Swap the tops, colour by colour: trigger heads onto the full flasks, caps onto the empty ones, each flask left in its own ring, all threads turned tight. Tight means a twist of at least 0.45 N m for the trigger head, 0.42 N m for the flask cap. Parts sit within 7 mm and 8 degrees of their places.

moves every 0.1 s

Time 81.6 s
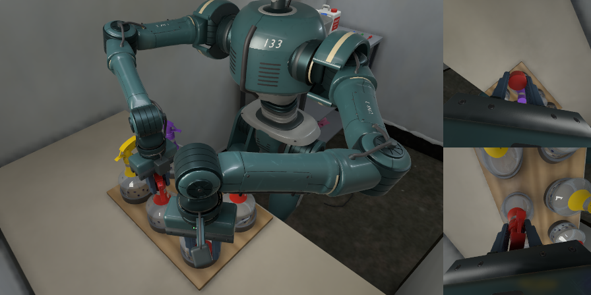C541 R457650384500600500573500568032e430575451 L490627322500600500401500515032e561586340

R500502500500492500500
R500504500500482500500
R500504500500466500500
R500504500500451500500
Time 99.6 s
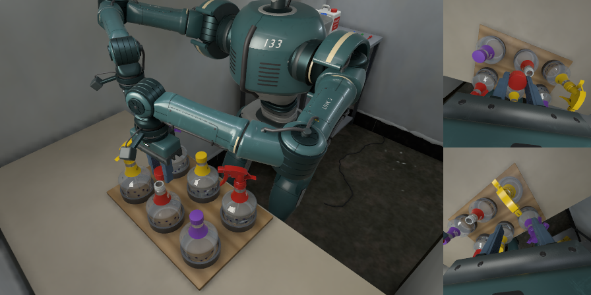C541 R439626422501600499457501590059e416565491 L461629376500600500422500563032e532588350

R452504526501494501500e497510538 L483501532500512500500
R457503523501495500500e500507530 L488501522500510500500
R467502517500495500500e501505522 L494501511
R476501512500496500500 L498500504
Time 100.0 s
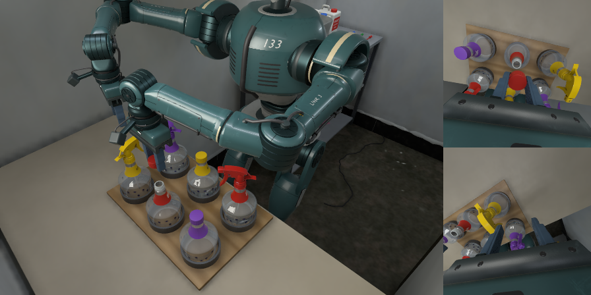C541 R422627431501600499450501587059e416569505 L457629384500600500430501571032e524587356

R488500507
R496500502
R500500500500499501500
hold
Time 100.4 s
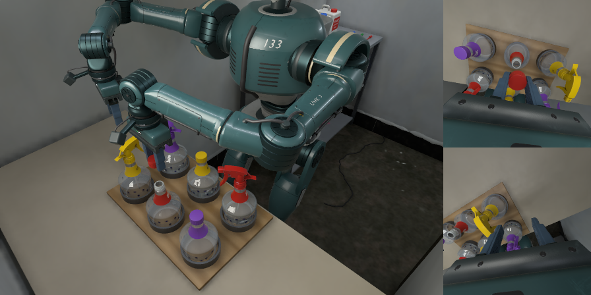C541 R420627432501600500449501586059e416570507 L457629384500600500430500571032e524587356

R500500500500500500500
L500502499
L500510497500501502500
L499519495499501504500
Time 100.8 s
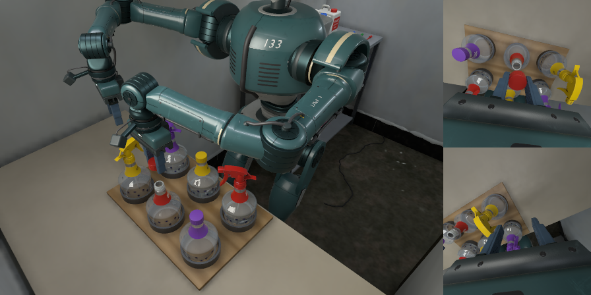C541 R420627432501600500449501586059e416570507 L457632383498600500430499572032e525588355

L499526496498500506500
L500528499498500507500
L501525500498500507500
L501521500499498506500
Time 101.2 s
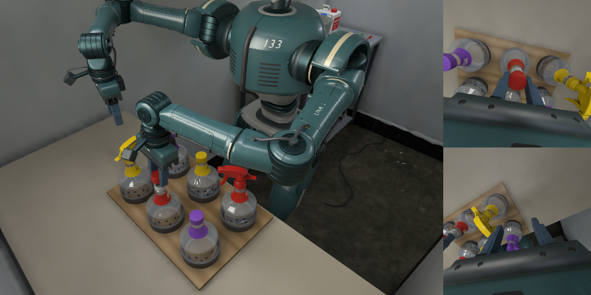C541 R420627432501600500449501586059e416570507 L457642382490599497431495572032e529595353

L500515500501486504500
L499510501503472502500
L498506500505458502500
L497503500507448502500
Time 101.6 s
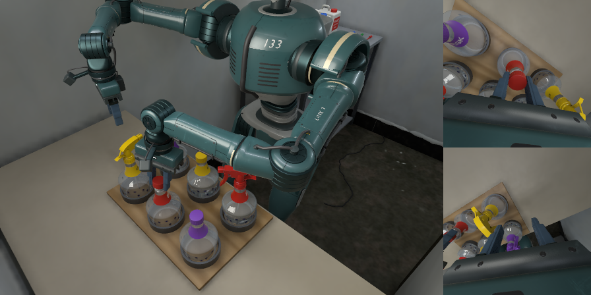C541 R420627432501600500449501586059e416570507 L456647382486599496409489540032e531599353

L497502499508443501500
L497502499508443498500
L498502498506447493500
L500502499506453490500
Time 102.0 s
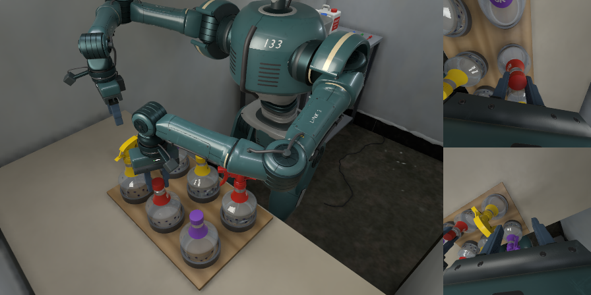C541 R420627432501600500449501586059e416570507 L455648382495600498413495452032e528603356

R500500500 L501503500504465492500
L502504501501477497500
L501504501499491500500
L501504499500501500500
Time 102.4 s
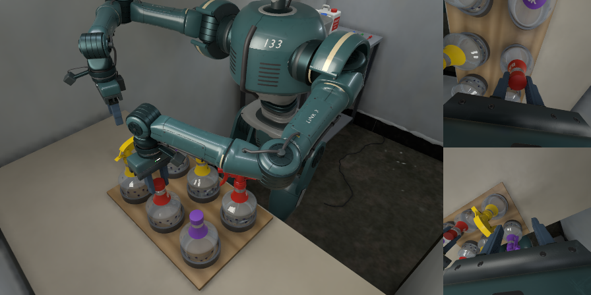C541 R420627432501600500449501586059e416570507 L456649382499600500429499429032e526604358

L501504499500504499500
hold
hold
L501505499500525500500
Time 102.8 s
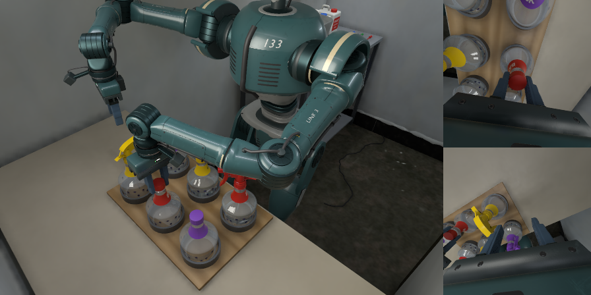C541 R420627432501600500449501586059e416570507 L456649382499600500425500434032e526604358

L501506498500548500500
L501506498500558499500
L501506498499559499500
L501506498499559500500
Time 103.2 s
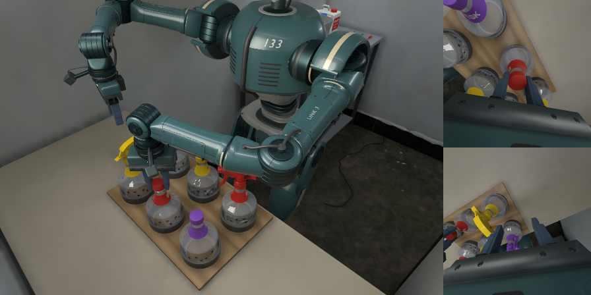C541 R420627432501600500449501586059e416570507 L456649382500600500401500512032e526601357

L500506498500559500500
L500506497499559500500
L499506498499559500500
L499506498499559501500
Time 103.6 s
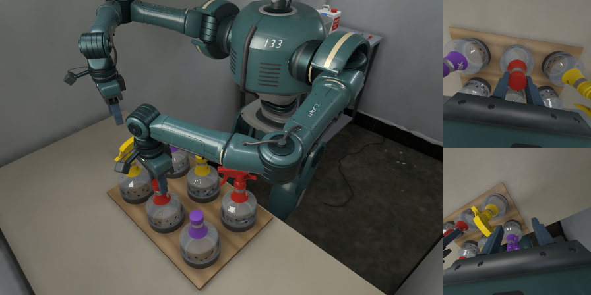C541 R420627432501600500449501586059e416570507 L456649382501600500444500583032e525598357

L499506498500560501500
L499506498500560501500
L499506498500559501500
L499506498500559501500
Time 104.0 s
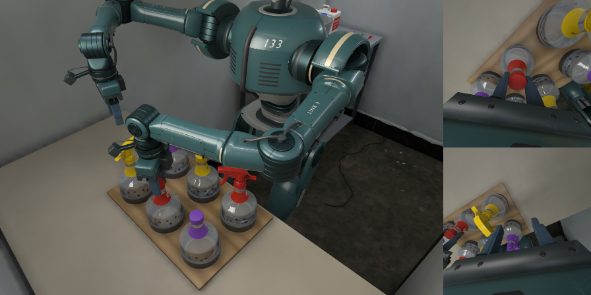C541 R420627432501600500449501586059e416570507 L456649382501600500526499596032e525596356

L499506499500559501500
L499506499500559501500
L499506500500559501500
L499506500501559501500
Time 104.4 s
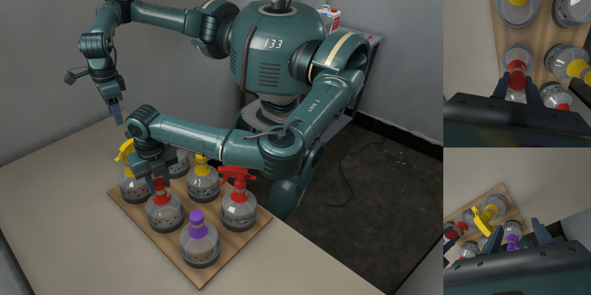C541 R420627432501600500449501586059e416570507 L456649382501600500590500543032e525594356

L499506500501560501500
L499506500501560501500
L499506501501559501500
L500506501501559501500
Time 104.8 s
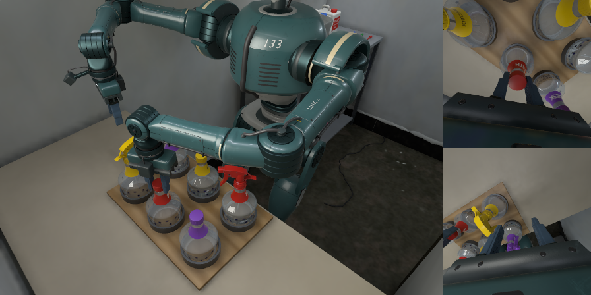C541 R420627432501600500449501586059e416570507 L456649382500600500592500460032e525592356

L500506501501560500500
L500506501501560500500
L501506501501559500500
L501506500501559500500
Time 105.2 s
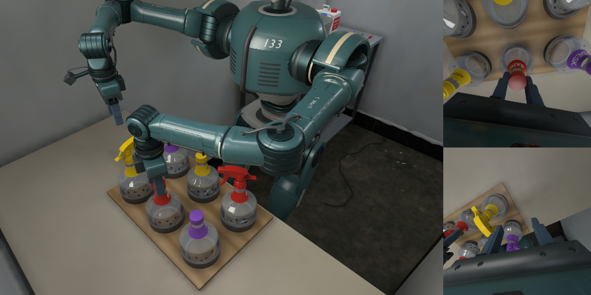C541 R420627432501600500449501586059e416570507 L456650382500600499539499408032e525591356

L501506500501556500500
L501506500501538499500
L501506500501518499512
hold
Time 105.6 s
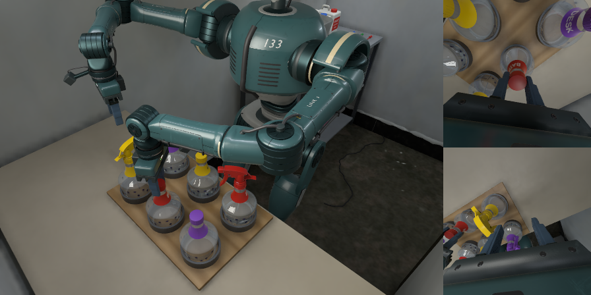C541 R420627432501600500449501586059e416570507 L456650382500600500484500401038e525590356

hold
L500501499500501500500
L501499500500498500500
L500497500500479500500
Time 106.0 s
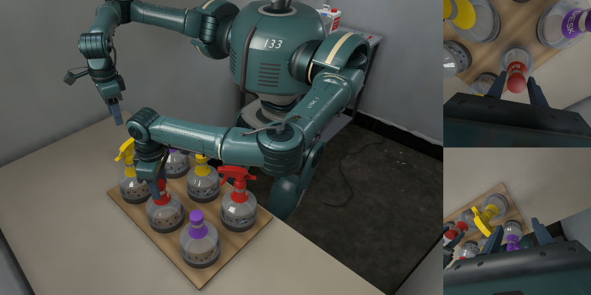C541 R420627432501600500449501586059e416570507 L456651382500600500488500401044e525591355

L500494500500460500500
L500495500500451500500
L500498500500449500500
L500501500500448500500
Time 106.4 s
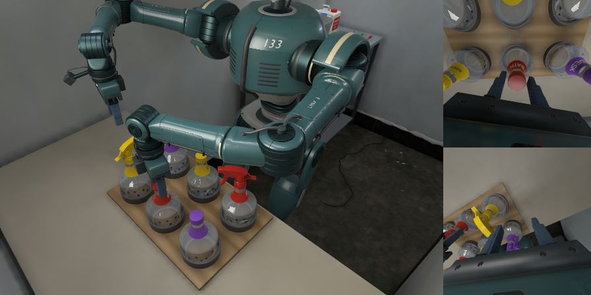C541 R420627432501600500449501586059e416570507 L456649382500600500557500418044e525591355

L500501500499448500500
L500500500499449500500
L500500500500449500500
L500500500500449500500
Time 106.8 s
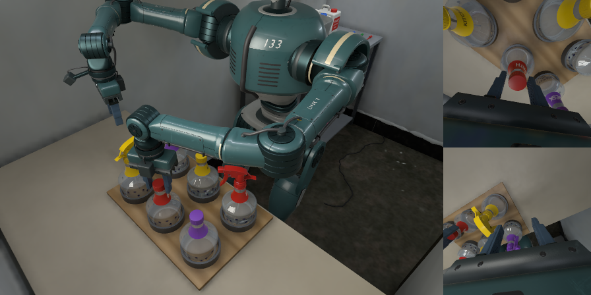C541 R420627432501600500449501586059e416570507 L456650382500600500598500481044e525592355

L500500500500449500500
L500500501500449500500
L500500500500448500500
L500500500500448500500
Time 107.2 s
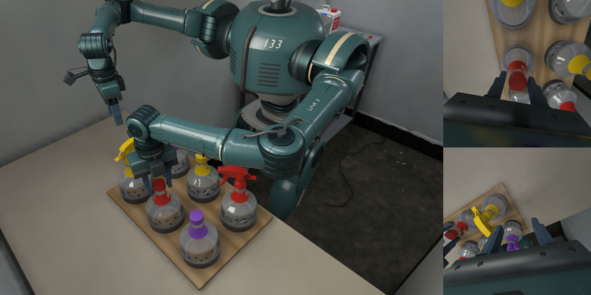C541 R420627432501600500449501586059e416570507 L456649382500600500584500555044e525593355

L500501500500450500500
L500501500500460500500
L500500500500471500460
L500499500500484500460
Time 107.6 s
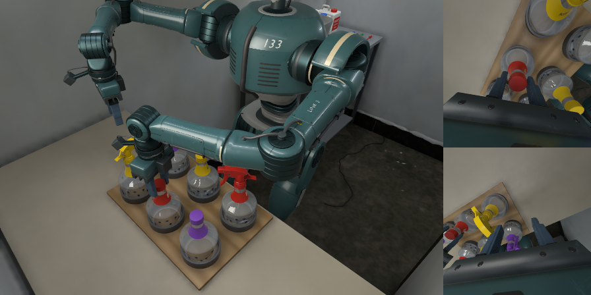C541 R420627432501600500449501586059e416570507 L456650382500600500544500590036e526594355

L500500500500495500460
hold
L500500500500501500500
L500502500500508500500
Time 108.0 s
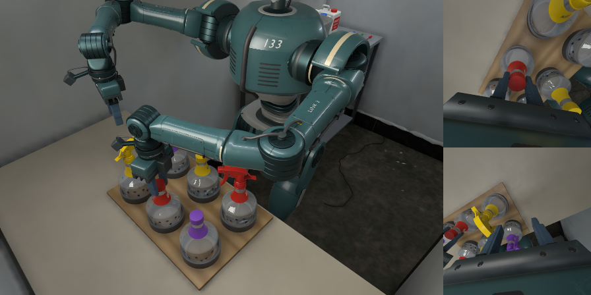C541 R420627432501600500449501586059e416570507 L456650382500600500544500590032e526594356

L500505500500518500500
L500506500500533500500
L500506499500547500500
L500509499500554500500
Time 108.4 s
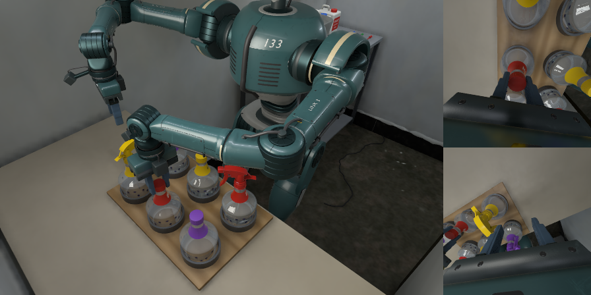C541 R420627432501600500449501586059e416570507 L456650382500600500584500554032e526593356

L500512499500555500500
L500514499500555500500
L500517499500555499500
L500518499500555499500
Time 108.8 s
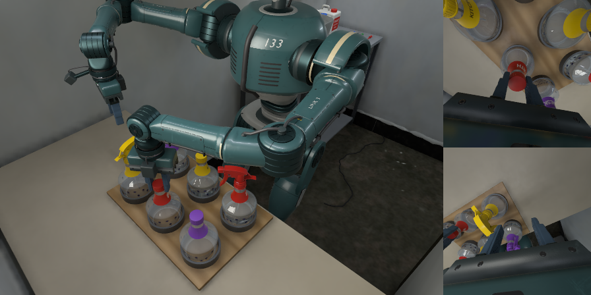C541 R421627432501600500449501586059e416569507 L456650382500600500599500486032e525592356

L500519499500554500500
L500519499500550500500
L500519499500544499500
L500519499500536499500
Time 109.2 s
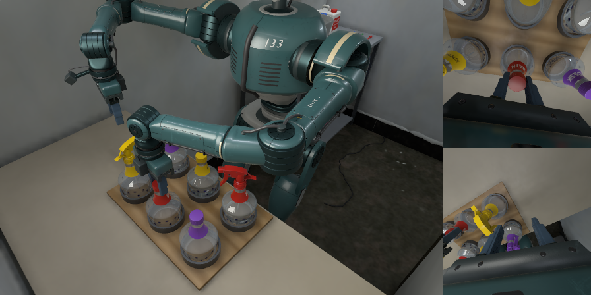C541 R421627433501600500449501586059e416570507 L456650382500600500560500420032e525591356

L500519499500531500500
L500519499500530500500
L500519499500528499500
L498502499500499500500
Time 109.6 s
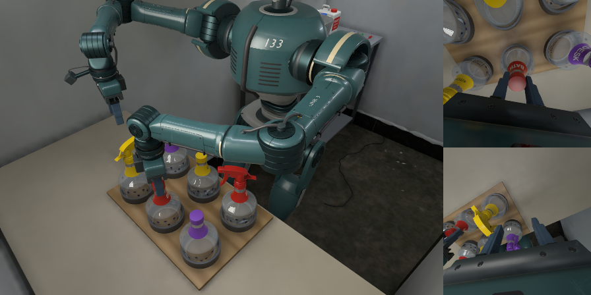C541 R421627433501600500449501586059e416570507 L456650382499600500530500405032e525590356

hold
R499501499 L499502498
hold
hold
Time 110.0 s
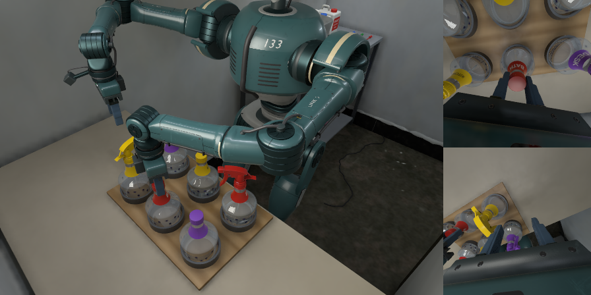C541 R420627432501600500449501586059e416570507 L456650382500600500539501408032e525590355

L501502498499500500518
L502500497499501499528
L501490498499507499500
L499476501500514500500
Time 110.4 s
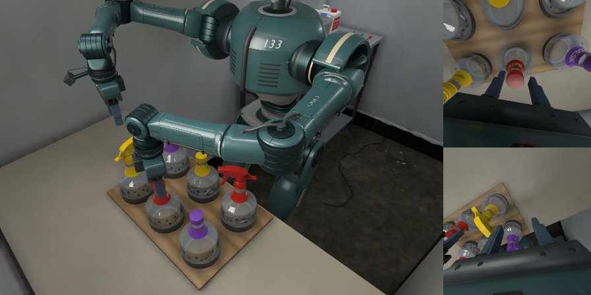C541 R420627432501600500449501586059e416570507 L456647382500600500532500405054e525589355

L500463503500519501500
L505457506500522500500
L516461517500523500500
L527470528500523500500
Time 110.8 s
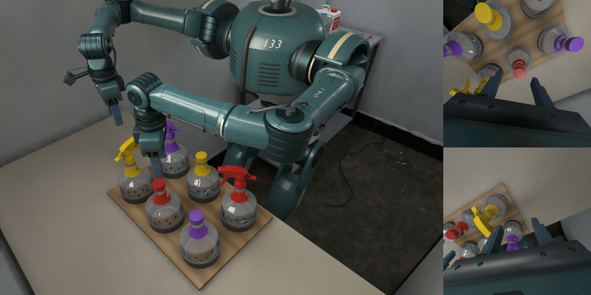C541 R420627432501600500449501586059e416570507 L460630387499600500500500400060e526581354

L535484535500523500500
L539497538500523499500
R500500500 L537504537500523499500
L533505534500523499500
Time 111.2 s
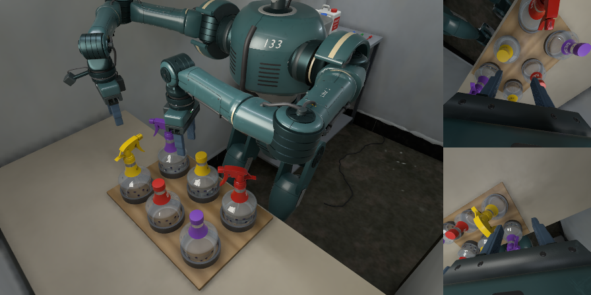C541 R420627432501600500449501586059e416570507 L476628403500600499466499406060e530579352

L526505527501520500500
L519504519501517500500
L510503510501510499500
L503501504500503499500
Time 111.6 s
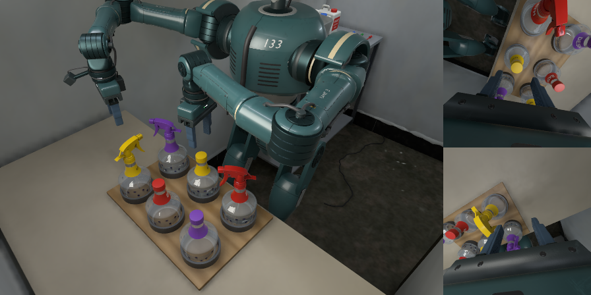C541 R420627432501600500449501586059e416570507 L483630409499600500448499415060e529581352

hold
hold
L500510500500500500494
L500521500
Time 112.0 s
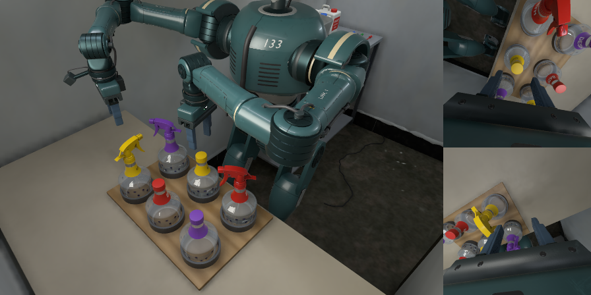C541 R420627432501600500449501586059e416570507 L483633410500600499448499415060e529581352

L500531500
L500536500
L500533500
L500526500501500500489
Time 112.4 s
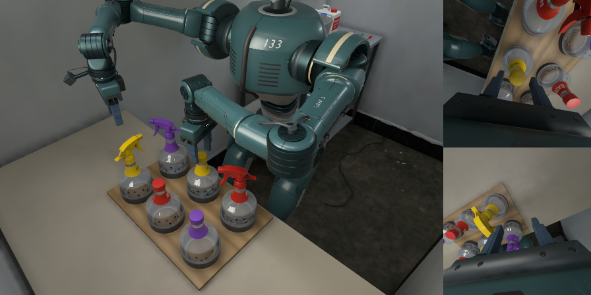C541 R420627432501600500449501586059e416570507 L483646410500600499448500415050e529589352

L500517500
L500509500500500500460
L500503500500500501460
L500500500500500500462
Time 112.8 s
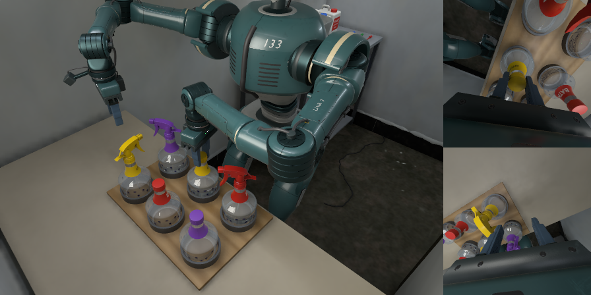C541 R420627432501600500449501586059e416570507 L483650410500600500448500415033e530592352

hold
L500500500
L498502500
L495505500
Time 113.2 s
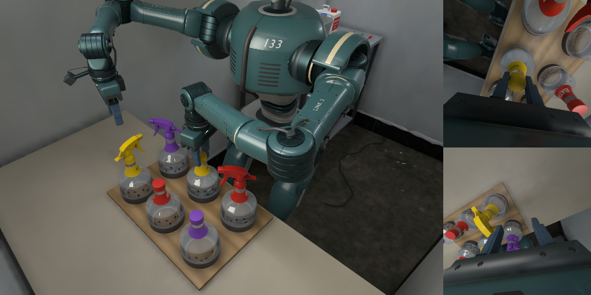C541 R420627432501600500449501586059e416570507 L482650410501600500448500415032e530592352

L495508500
L495511499500498501500
L496511499500491502500
L496511499500482502500
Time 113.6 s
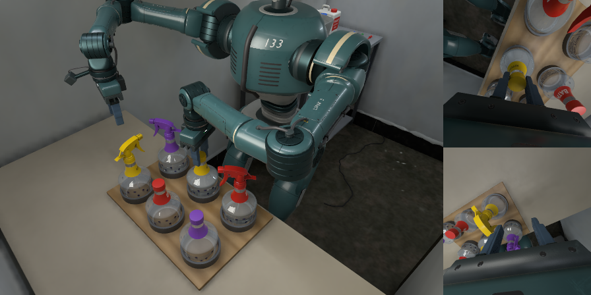C541 R421627432501600500449501586059e416570507 L482650410501600500454500411032e529592353

L496511498499472501500
L496511498499463501500
L496511498499456501500
L497512497499454501500
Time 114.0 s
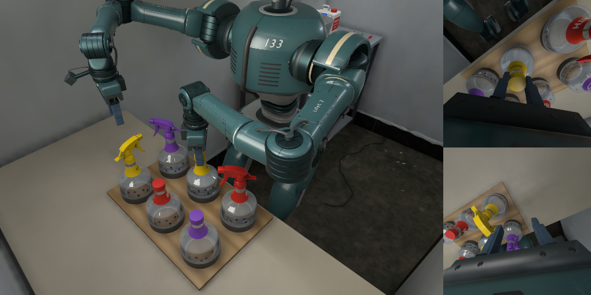C541 R421627432501600500449501586059e416570507 L482650410501600500507500400032e529593353

L497512497499457501500
L497512498500463501500
L497512498500477501500
hold
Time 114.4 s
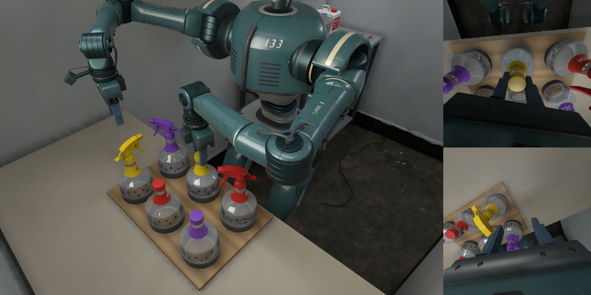C541 R421627432501600500449501586059e416570507 L482650410501600500547500412032e529595353

hold
hold
L500510498500476501500
L503508498500453500500
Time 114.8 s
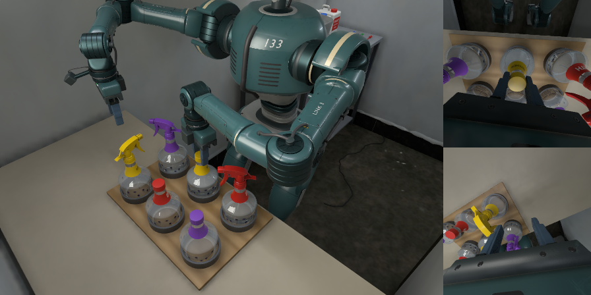C541 R420627432501600500449501586059e416570507 L482650410500600500566500425032e529595353

L503506498500444500500
L502505498500443499500
L501504498500442499500
L501504499500443499500
